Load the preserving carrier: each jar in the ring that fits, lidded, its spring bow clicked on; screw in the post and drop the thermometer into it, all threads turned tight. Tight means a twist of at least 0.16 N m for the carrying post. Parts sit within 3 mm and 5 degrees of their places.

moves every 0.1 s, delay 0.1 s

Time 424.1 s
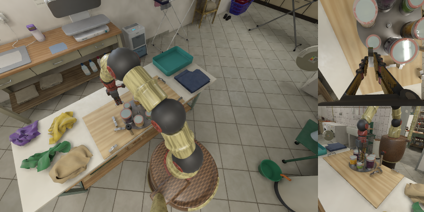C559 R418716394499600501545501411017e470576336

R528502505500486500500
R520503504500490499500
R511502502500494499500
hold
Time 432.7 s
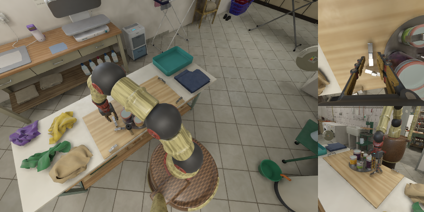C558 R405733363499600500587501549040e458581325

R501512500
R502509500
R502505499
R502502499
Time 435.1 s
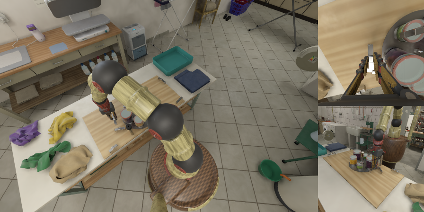C558 R408728364499600501593500538017e462577324

R513465503499518500500
R513466503500518499500
R512470502500517499500
R512475502500517499500
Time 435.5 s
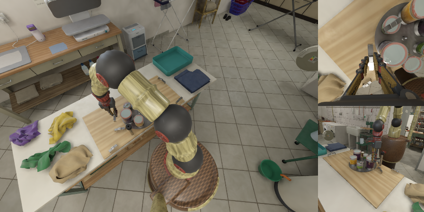C558 R412713365499600501599501512017e470567321

R513481503500518500500
R513485503500518500500
R514490502500518500500
R513494502500517500500
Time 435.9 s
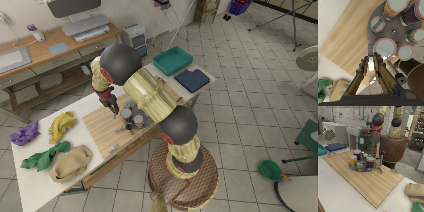C558 R417705366499600501599501485017e475561319

R513497503500517500500
R513498503500518500500
R514498503500518500500
R514498502500517500500
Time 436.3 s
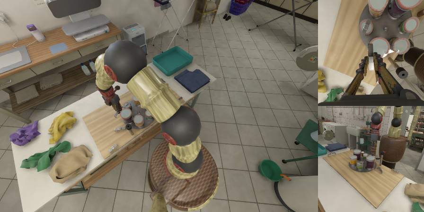C558 R423704368499600501591501459017e478559319

R513498502500517499500
R513498502500518499500
R513499503500517500500
R513501503500516500500
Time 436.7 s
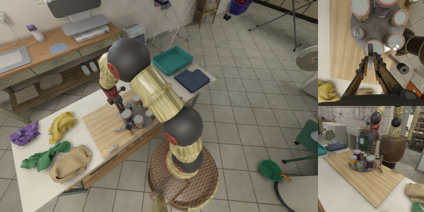C558 R428704369500600501577500436017e481558319

R510502502500513500500
R508503501500510500500
hold
hold
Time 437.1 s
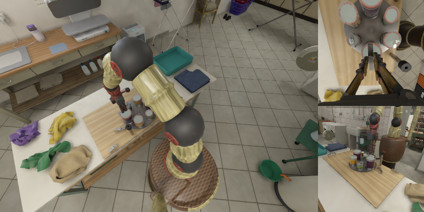C558 R432705370500600500563500422017e482558320

R501498499500500500500
hold
R502499500
R503502500
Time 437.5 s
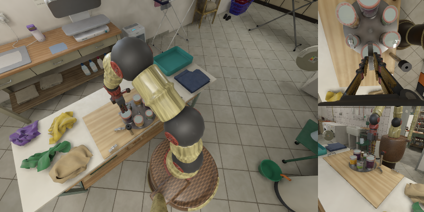C558 R432705370500600500562500421017e482558320

R503504499
R502505499
R501504500
R501503500
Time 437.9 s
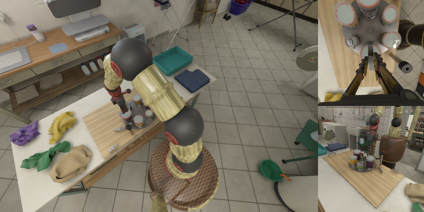C558 R432707369500600500562500421017e482559321

R502502500
hold
hold
hold
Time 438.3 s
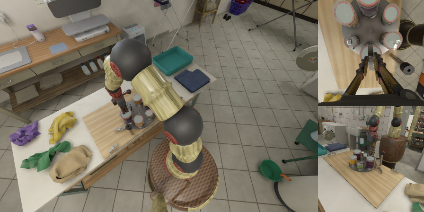C558 R432709370500600500562500421017e481560322

R501502499
R501506499
R501508500
R501508500
R502507500
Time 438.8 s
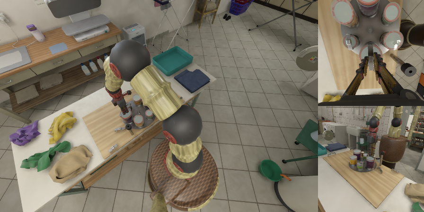C558 R432712370500600500562500421017e480561323

R502506500
R502505499
R502507499
R502509499
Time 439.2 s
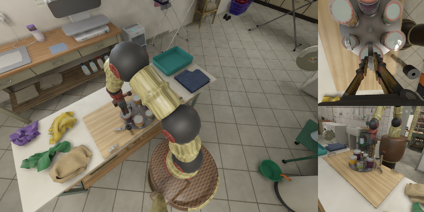C558 R432714370500600500562500421017e479563324

R502511499
R502512499
R502512499
hold
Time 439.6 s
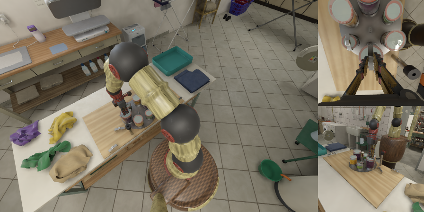C558 R431715371500600500562501421017e477564326

hold
R502508499
R502503499
R502498499
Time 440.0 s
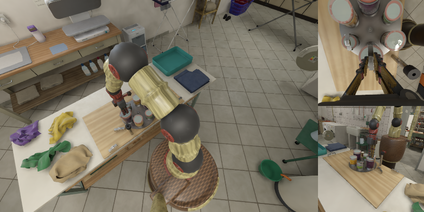C558 R431714371500600500562500421017e477564326

R502494499
R503491499
R503488499
hold
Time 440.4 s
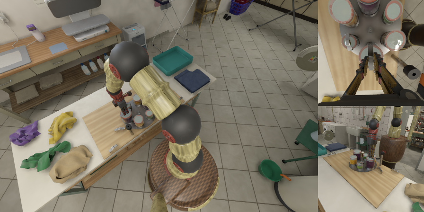C559 R433714369500600500562500421017e480562323

hold
hold
Re495497505
hold
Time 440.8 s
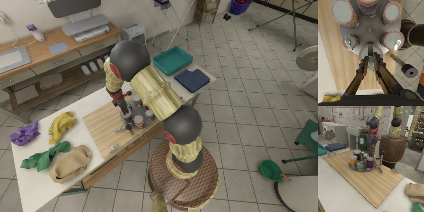C559 R433712369500600500562500421017e480562322

hold
hold
hold
R501498500
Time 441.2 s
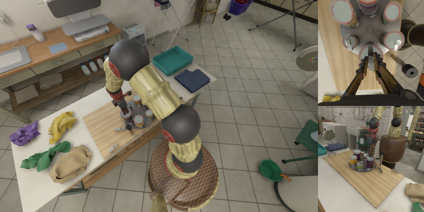C559 R433713369500600500562500421017e480561323

R501501500
R501502500
R501499499500500501515
hold
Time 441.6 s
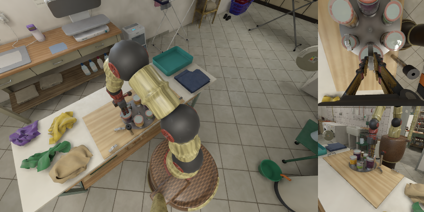C559 R433714369500600500562500421017e479562323

hold
R502497500
hold
hold
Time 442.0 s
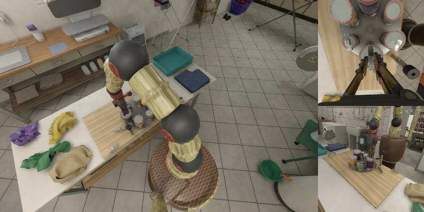C559 R432714369499600501562501421021e479562324

hold
hold
R501497499
R501489498500501500500
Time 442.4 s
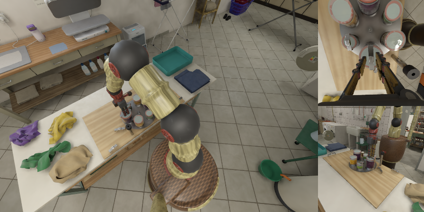C558 R432714370499600500562501421032e479562324

R500481497500502500508
R498480493500504500500
R495485488500507500500
R490492482500510500500
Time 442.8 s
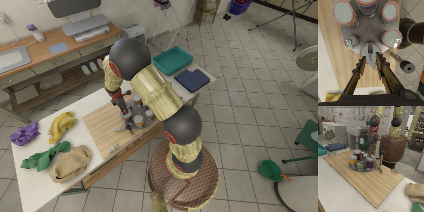C559 R431708368499600500559501419032e481559321

R487496477500513500500
R486499474500515500500
R486502474500516500500
R487506476499515500500
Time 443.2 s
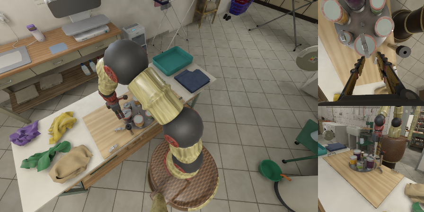C558 R426707359500600501543501410040e479557315

R489510479499513500500
R492519484500510501500
R494528488500507501500
R496536491499505500500
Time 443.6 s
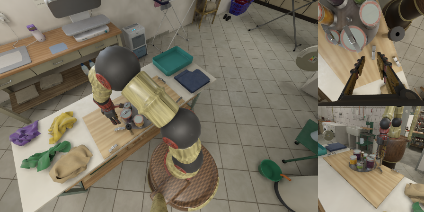C558 R420712350500600501524501403040e473560313

R497539492500504500500
R499535493500503501500
R500524496500502501500
R502511498500501501500
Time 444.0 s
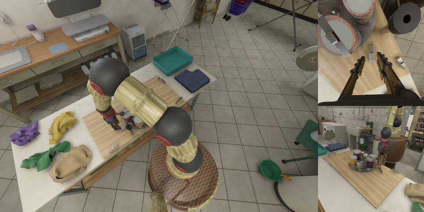C558 R418729346500600500518500402040e465570316

hold
hold
hold
R500504500
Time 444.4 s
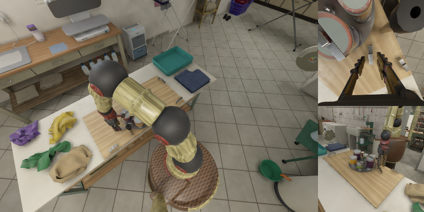C558 R418732346500600500517500401040e463572317

R499510500
R500513500
R501512500
R502509499
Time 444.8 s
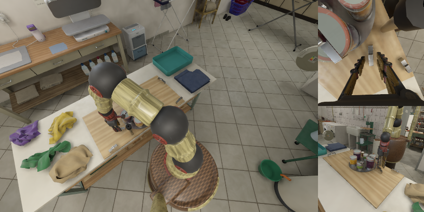C558 R418736346500600500517500401040e461575318

R502506499500500500468
R501502500
R501500500
hold
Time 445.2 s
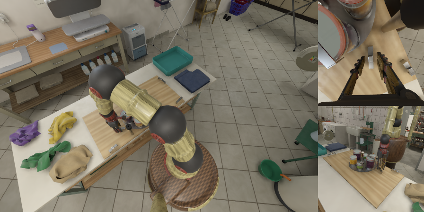C558 R418740346500600500517500401040e460578319

hold
hold
hold
hold
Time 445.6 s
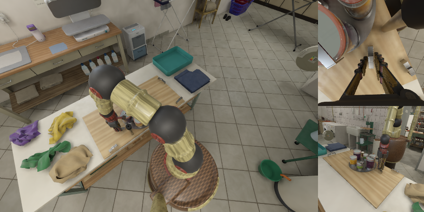C558 R418740346500600500517500401019e460578319

hold
R501488500
R502475501
R503461503500499501500
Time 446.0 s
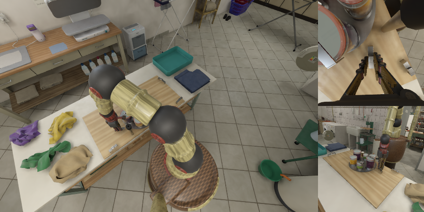C558 R418738346500600500517500401017e461577319

R505453505
R504448507500499500500
R504449508500498499500
R504452510500498499500
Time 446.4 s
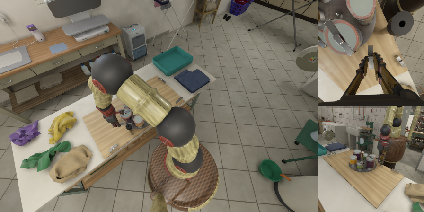C558 R419720348499600500518501402017e470564314

R507458512500498499500
R511468520500496500500
R515479530500493500500
R519489539500492500500
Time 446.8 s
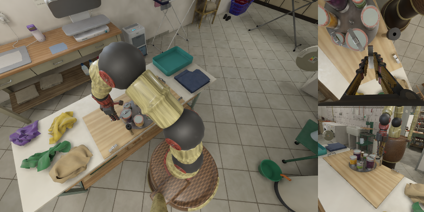C558 R422702354499600501522501403017e479555312

R522495544500491499500
R524499546500490499500
R524500546501490500500
R524504545501490500500
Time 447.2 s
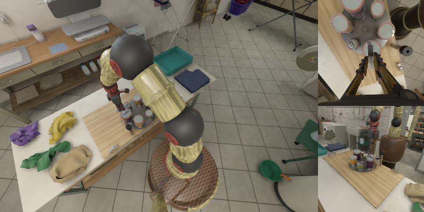C558 R430700372500600499536500407017e483556320

R523506545501490500500
R523509545501490500500
R523511545501490500500
R523513544501490500500
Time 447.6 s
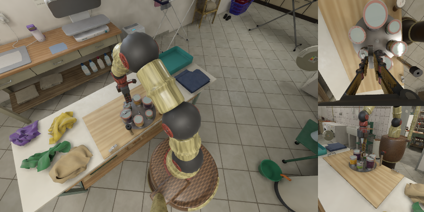C559 R440703392499600499549500413017e486561331

R521513541501491500500
R517514531502493500500
R511513520502496500500
R505508509501498500500
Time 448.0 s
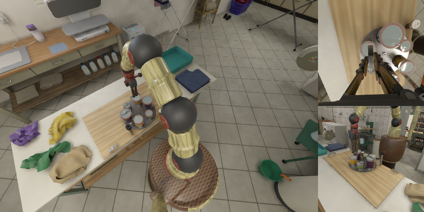C559 R448709409499600500560500420017e488569342

hold
hold
hold
R501498499
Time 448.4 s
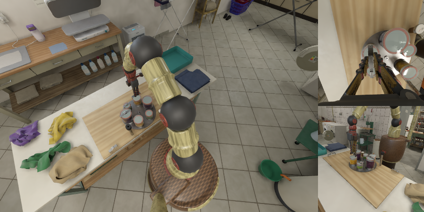C559 R450712411500600500562500421017e488571344

hold
R501500499
R501503499
R500505499
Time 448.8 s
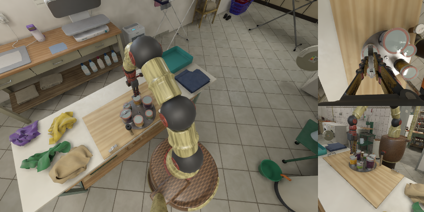C559 R450712411500600500562500421017e488571344

R500504500
R501503500
R501503499
R501502498
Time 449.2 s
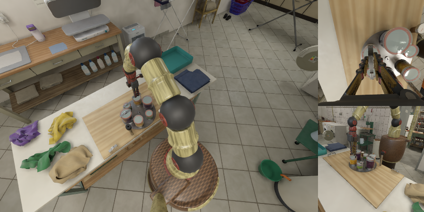C559 R449715412500600500562500421017e488572345

R501500499
hold
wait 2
R501503499
R501506499
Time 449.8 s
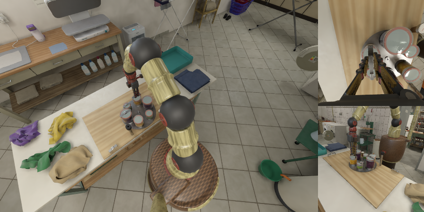C559 R449715412500600500562501421017e487573345

R501508499
R501507499
R501507499
R501506499
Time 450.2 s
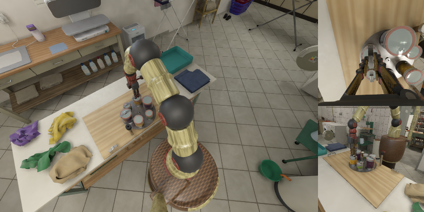C559 R449719411500600500562500421017e487575347

R501506499
R501508499
R501511499
R501513499
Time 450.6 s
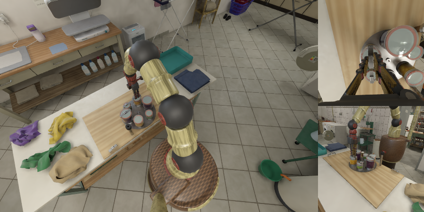C558 R449720412500600501562501421017e486576349

R501514499
R501514499
hold
R502513498
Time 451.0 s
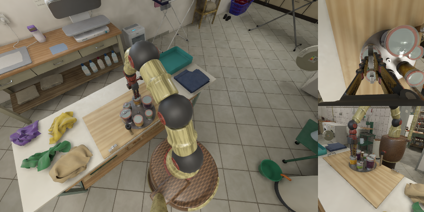C558 R448720414500600501562501421017e485577350

R502509498
R502504498
R502500498
R502495498
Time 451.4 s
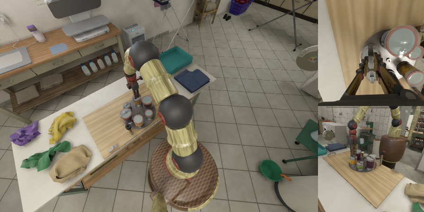C558 R448720413500600500562501421017e485577349

R502492498
R502490498
R502490498
hold
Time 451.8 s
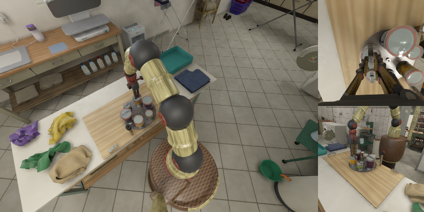C559 R450719411500600500562500421017e487575346

hold
hold
R501500500
R501503500
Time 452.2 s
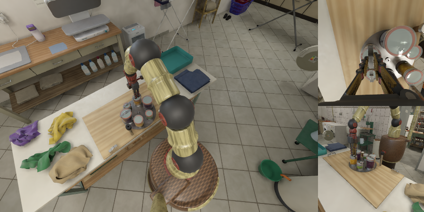C559 R450719411499600500562501421017e487575346

R501502499
R501500499500500500515
hold
hold
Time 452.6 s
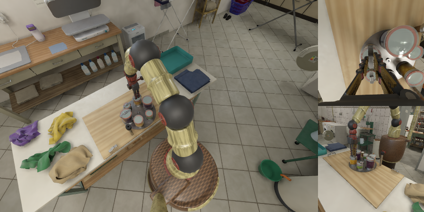C559 R450720411499600500562501421017e487576347

hold
hold
hold
hold
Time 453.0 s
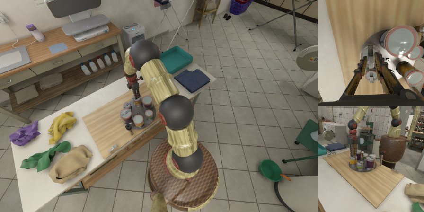C559 R450720411499600500562501421029e487576347

hold
R501497500
R502489501500501500500
R504481504500503500508
R510481510501506500500
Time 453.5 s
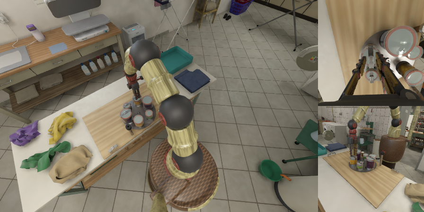C559 R450719412500600500561500421032e487575347

R515488516500510500500
R520495523500514500500
R524500529500517500500
R526503530500518500500
